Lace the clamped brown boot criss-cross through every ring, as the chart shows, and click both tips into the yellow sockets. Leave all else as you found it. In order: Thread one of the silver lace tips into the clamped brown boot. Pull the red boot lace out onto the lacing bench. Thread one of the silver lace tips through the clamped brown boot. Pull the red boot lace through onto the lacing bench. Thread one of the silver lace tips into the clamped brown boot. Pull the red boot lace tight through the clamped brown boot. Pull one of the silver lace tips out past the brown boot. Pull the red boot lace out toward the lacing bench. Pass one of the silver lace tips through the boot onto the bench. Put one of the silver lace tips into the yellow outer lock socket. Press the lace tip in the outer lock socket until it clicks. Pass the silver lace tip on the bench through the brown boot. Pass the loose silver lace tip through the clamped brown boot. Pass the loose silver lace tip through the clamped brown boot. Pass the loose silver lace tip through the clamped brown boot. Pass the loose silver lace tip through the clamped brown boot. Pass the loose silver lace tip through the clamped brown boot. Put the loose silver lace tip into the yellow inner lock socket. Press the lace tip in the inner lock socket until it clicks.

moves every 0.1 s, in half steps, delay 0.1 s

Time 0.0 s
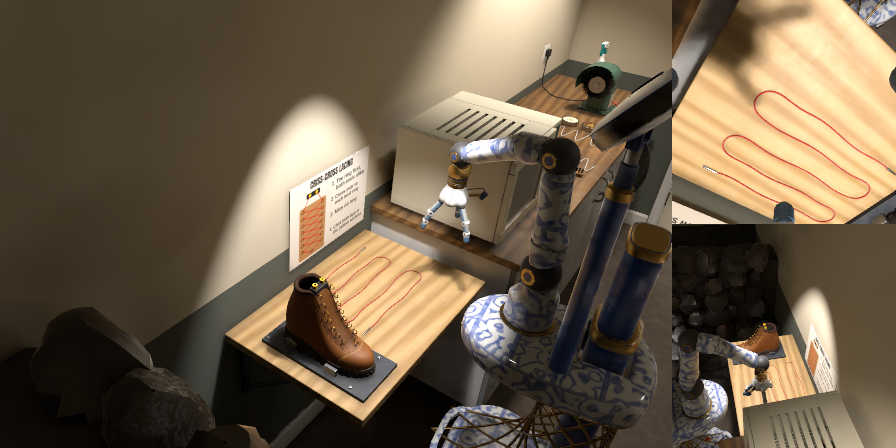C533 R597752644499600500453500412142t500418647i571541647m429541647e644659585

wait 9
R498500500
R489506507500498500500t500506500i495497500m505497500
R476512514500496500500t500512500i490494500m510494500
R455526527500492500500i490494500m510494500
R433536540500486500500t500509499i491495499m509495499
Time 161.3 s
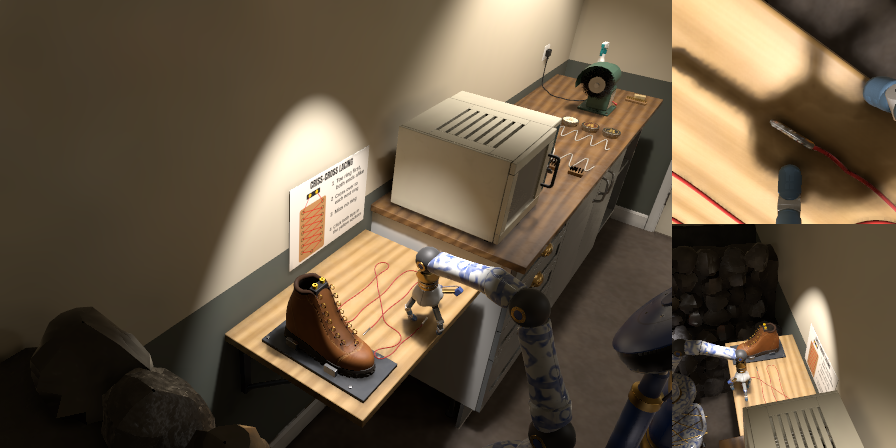C533 R580802594512598518447521418112t500407638i551531647m469523647e625730522

R492488492t500497499
R497496497t500497499
Rt500497499
R500500500t500497499
R501490498500500502500t500497499
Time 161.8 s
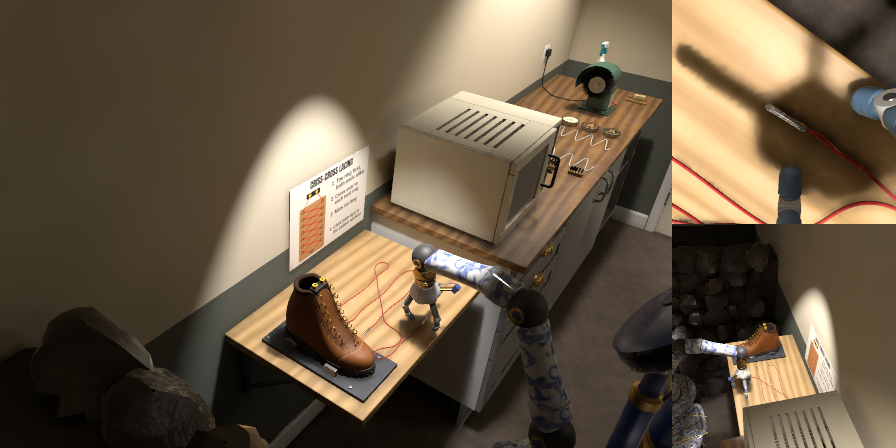C533 R578800593514598517447522418113t500402636i547530648m468524647e624730522

R503480493501500504500t500497498
R503482493501498504500t500496498
R499492496
Rt500497499
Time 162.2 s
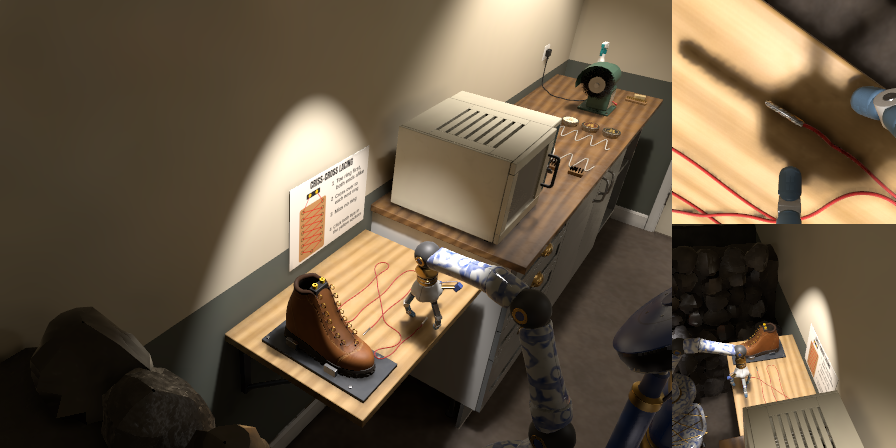C533 R579797592512598518447521418116t500399634i547530648m468524647e625729521

Rt500497498
Rt500503502i508502499m490504501
Rt500532513i513505499m471511499
Rt500527513i517507499m472511499
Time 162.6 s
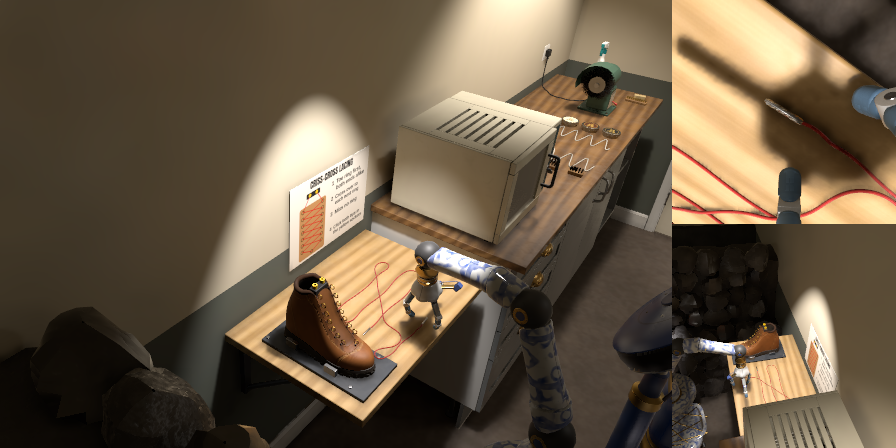C533 R578797592511598518448521417121t500397634i550531647m464526648e625729520

Rt500513508i517509499m472512498
Rt500500503i510505500m485507499
Ri507504500m491505500
Rm494503499
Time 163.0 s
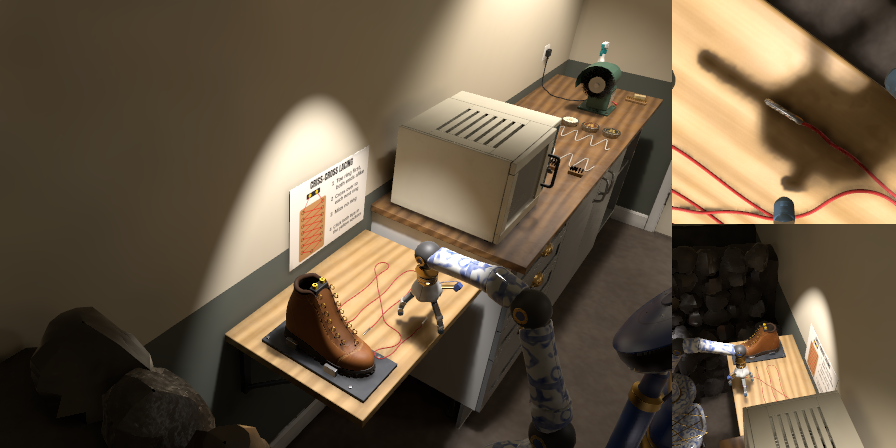C533 R578797592511598518448521417142t500417646i569540647m433538647e625729520

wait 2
Rt500502500i499499500m501499500
Rt500508500i494497500m507496500
Rt500512500i490494500m511494500
Rt500511500i491494500m510494500
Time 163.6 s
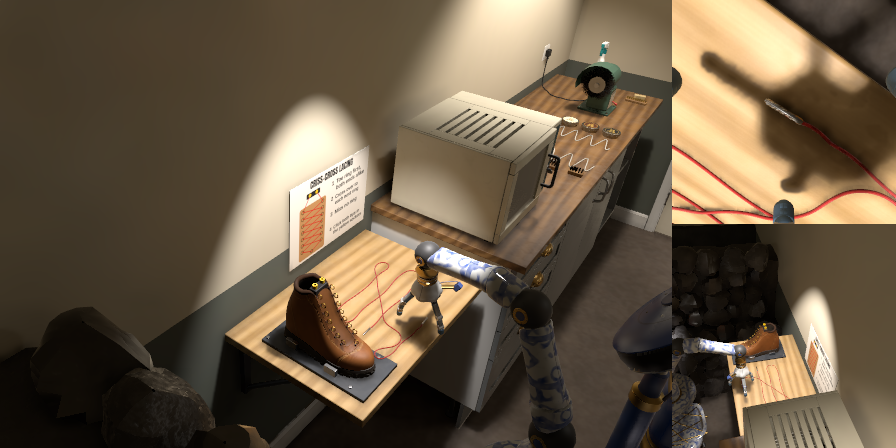C533 R578797592511598518448521417139t500423647i567539647m434538647e625729521

Rt500509500i491495500m510494500
Rt500506500i491495500m510494500
Rt500505500i491495500m510494500
Rt500505500i491495500m510494500
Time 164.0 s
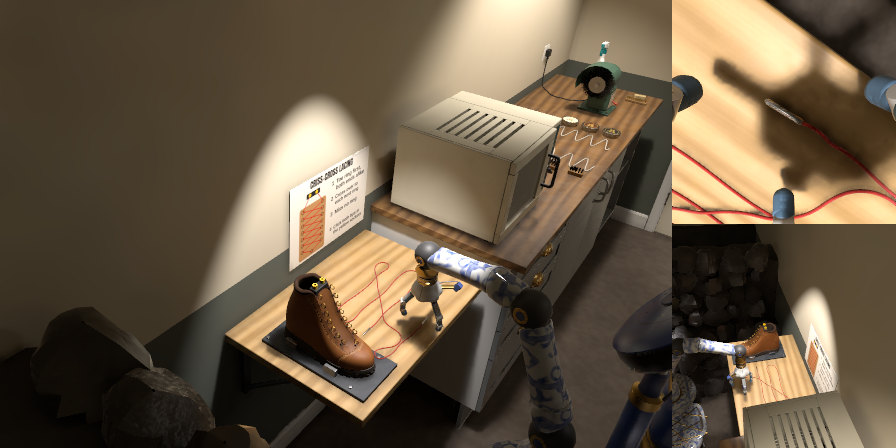C533 R578797592511598518448521417112t500434647i556532647m446531647e625729521

Rt500507500i491495500m510494500
Rt500508500i491495500m511494500
Rt500508500i491495500m511494498
Rt500508499i490494498m511494493
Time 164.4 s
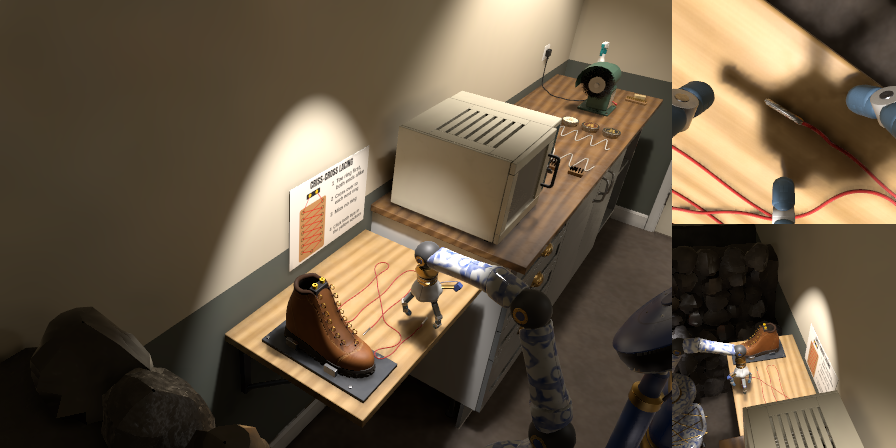C533 R578797592511598518448521417090t500442647i545526647m458524647e625729521

Rt500508499i490494494m510494489
Rt500508500i490494490m510494488
Rt500510498i489494488m510495492
Rt500512493i490494491m510495496
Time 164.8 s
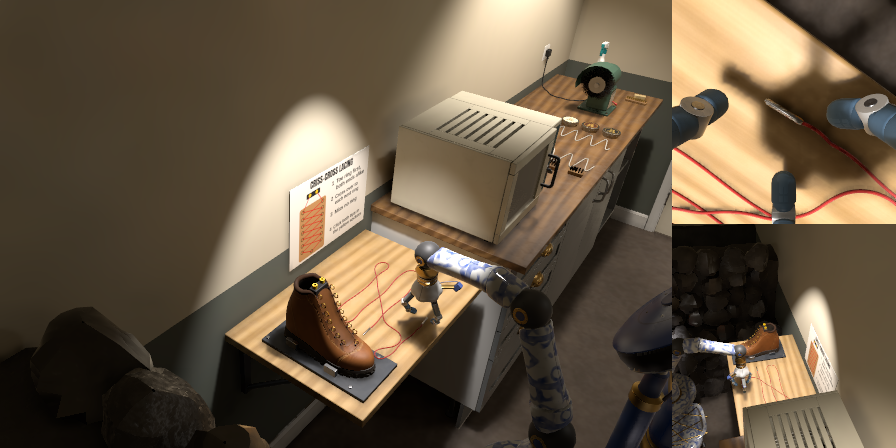C533 R578797592511598518448521417063t500452646i533519640m471516635e625729521

Rt500512490i490494495m509495499
Rt500512488i491495498m510494499
Rt500511492i491495499m505497500
Rt500508496i495497500m505497500
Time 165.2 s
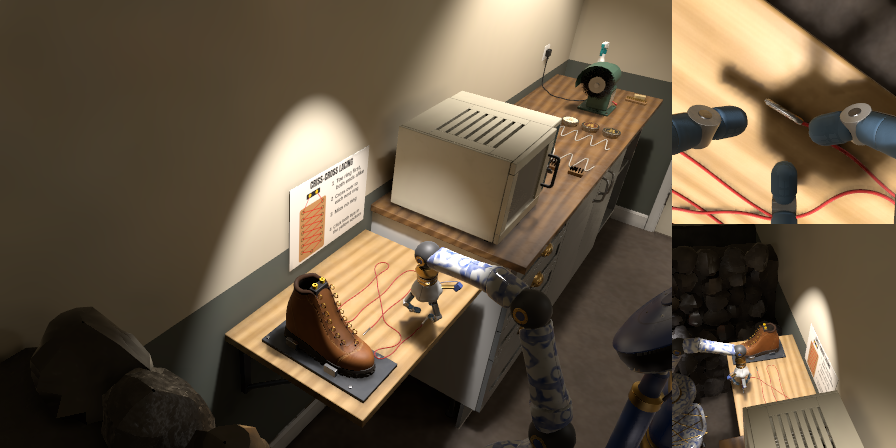C533 R578797592511598518448521417036t500467635i521512633m482510633e625729521

Rt500506499i495497500
Rt500505500
Rt500505500
Rt500507500
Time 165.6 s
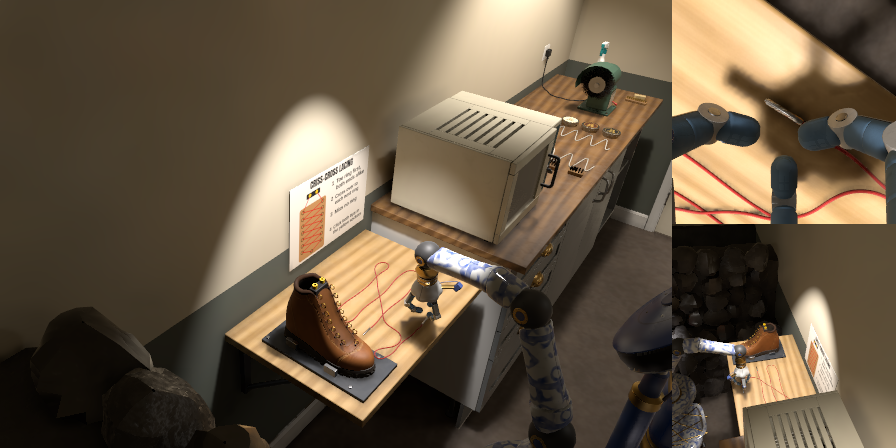C533 R578797592511598518448521417024t500475633i516509633m485509633e625729521

hold
Rt500502500
Rt500502498i495497497m504498497
Rt500502500i499500500m499500500
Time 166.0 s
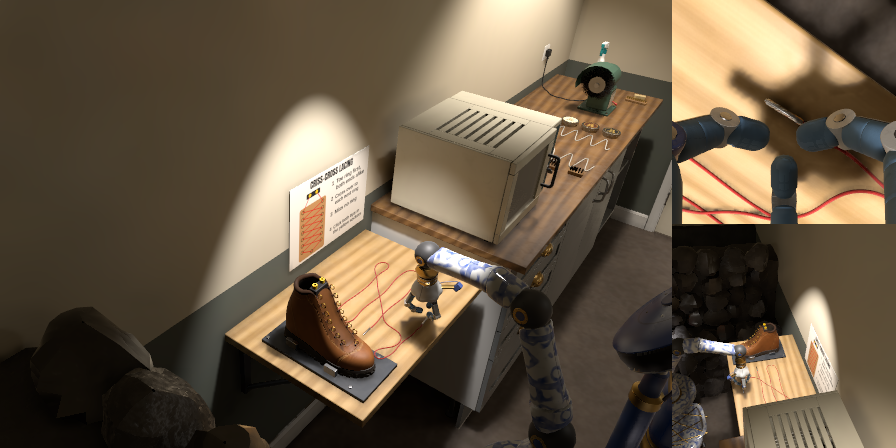C533 R578797592511598518448521417020t500481633i515509633m486508633e625729521

Ri501500500
Ri502501501m498501501
hold
Rt500495503
Rt500485507
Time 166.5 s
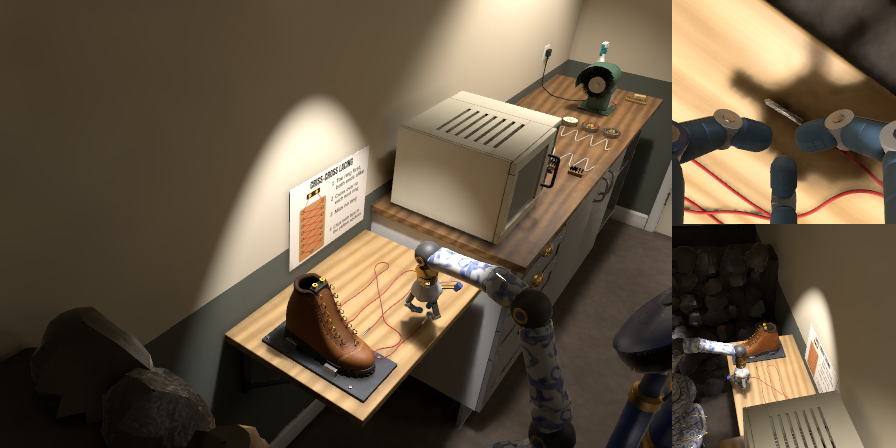C533 R578797592511598518448521417018t500483633i515508632m485508633e625729521

Rt500483508
Rt500482507
Rt500481505
Rt500481504
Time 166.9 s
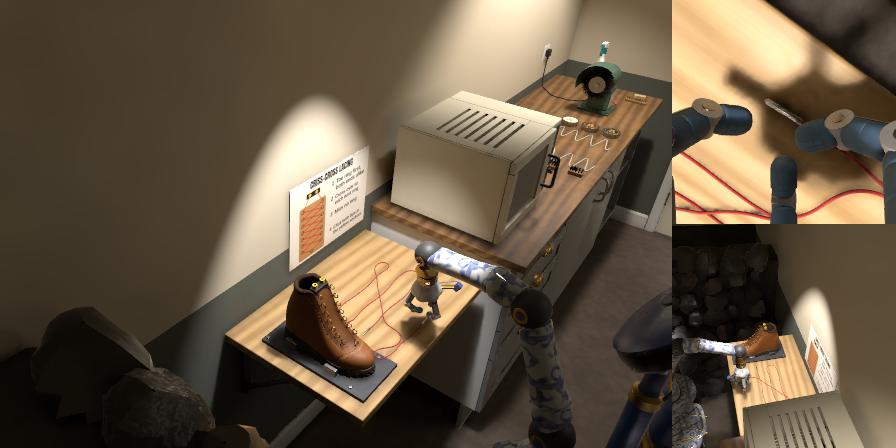C533 R578797592511598518448521417029t500466641i515508632m485508633e625729521

Rt500480502
Rt500480501
Rt500480499
Rt500480497
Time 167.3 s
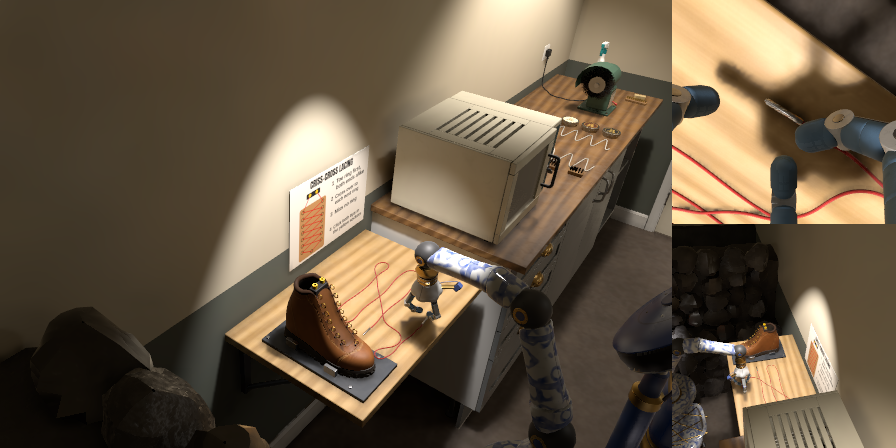C533 R578797592511598518448521417045t500442645i515508632m485508633e625729521

Rt500480496
Rt500480494
Rt500480493
Rt500481491
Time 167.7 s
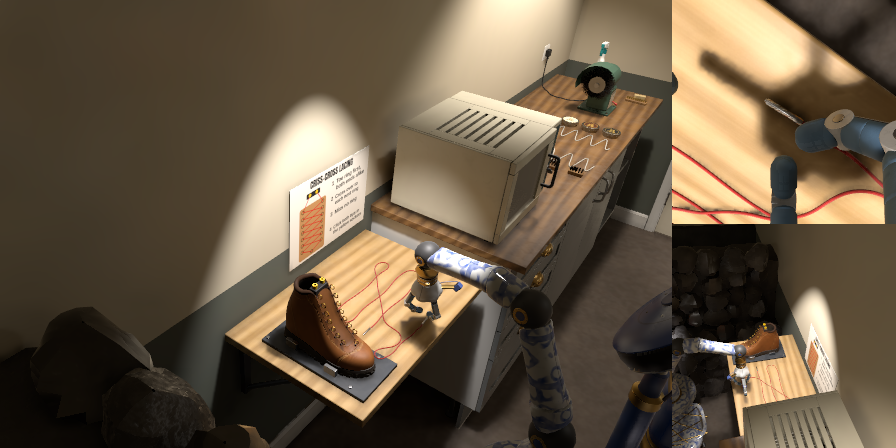C533 R578797592511598518448521417062t500417641i515508632m485508633e625729521

R500504500t500486493
R500510500t500491495
R500516500t500492495
R500518500t500493495
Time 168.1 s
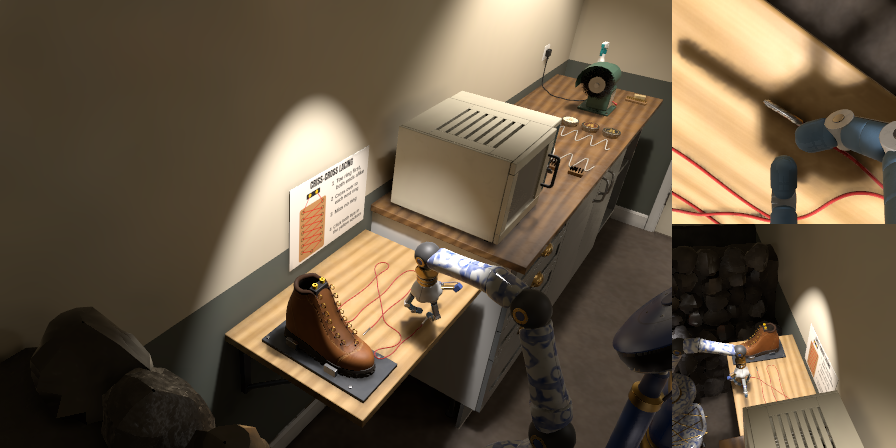C533 R578798592511598518448521417075t500398632i515508632m485508633e625729521

R500518502500502502500t500493495
R500516502t500495497
R502510500
hold
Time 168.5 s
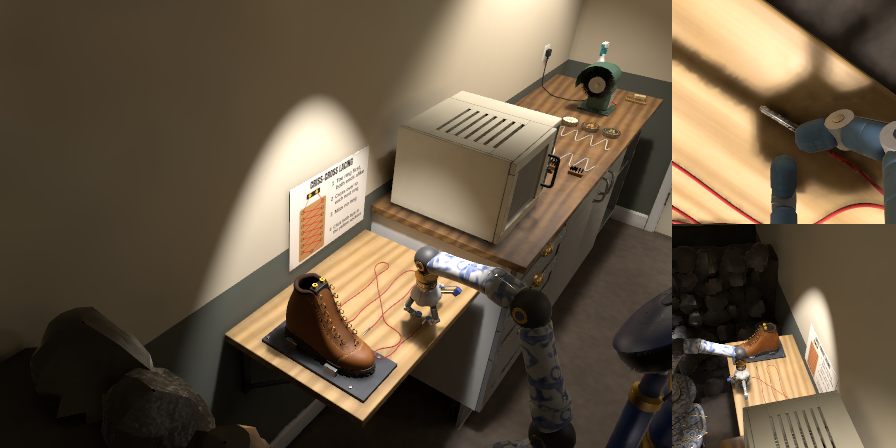C533 R578801592511598518447521418080t500390627i515508632m485508633e625729521

R500500500
hold
hold
R500504500
R500510500500498498500
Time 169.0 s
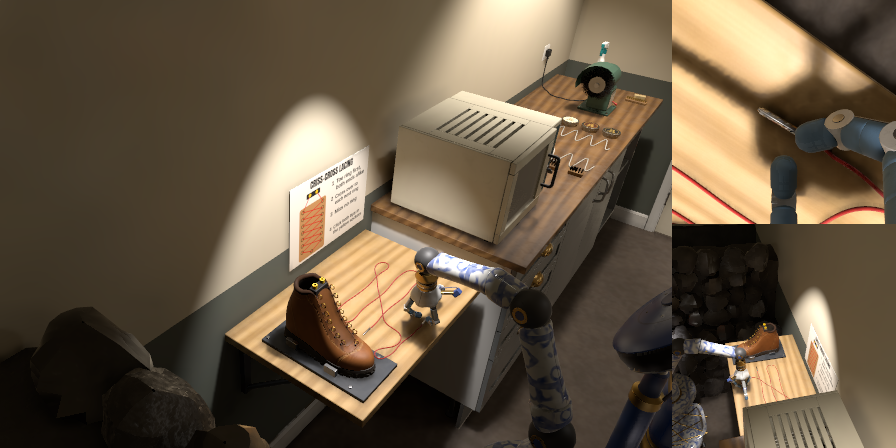C533 R578802592511598518447521418081t500388626i515508632m485508633e625729521

R498518499
R498522499
R500520500
R500514502
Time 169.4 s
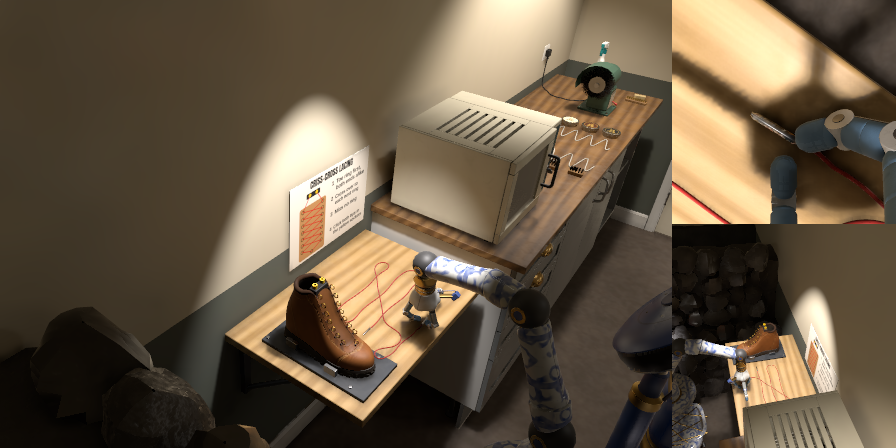C533 R578806592512598517448521417081t500388626i515508632m485508633e624729522

R500508500
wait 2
R500500500
hold
R500502500
R500504500
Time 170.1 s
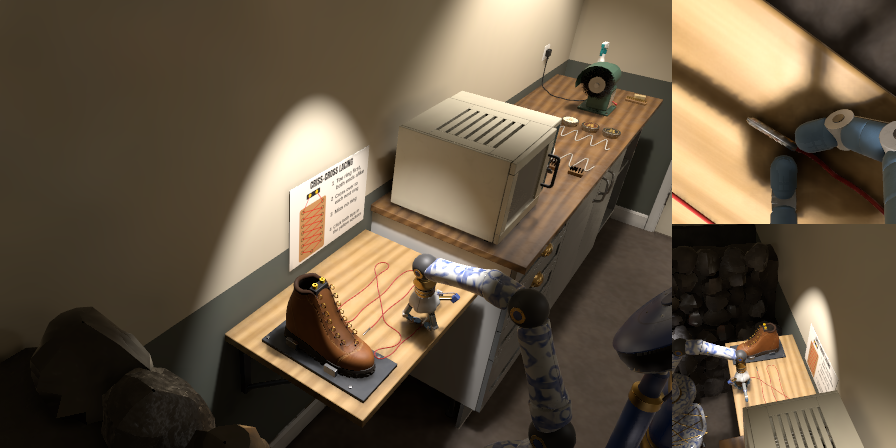C533 R578808592512598518448521418081t500388626i515508632m485508633e624729522

hold
R500502500
R500502500
R500504500
R500506500
R500500500
hold
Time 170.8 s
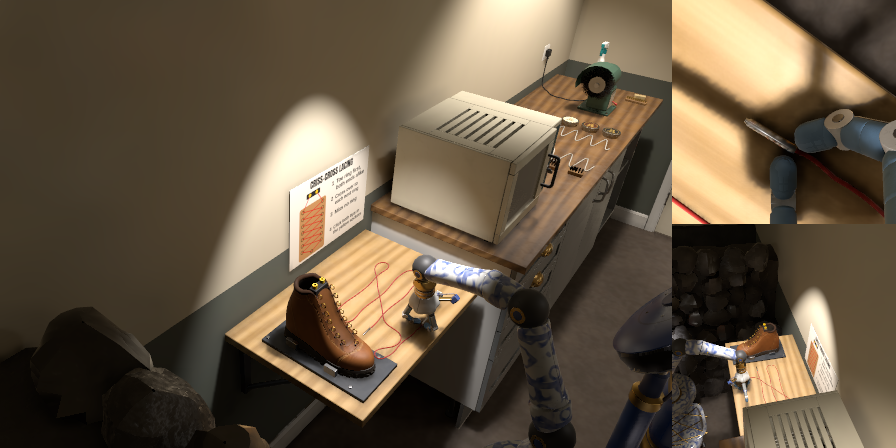C533 R578808592511598517447521417081t500388626i515508632m486508632e624730522

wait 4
R502500501t500530519i496498500m503498500
R503502503t500535521m504498501
hold
Rt500518505i496498500m504498500
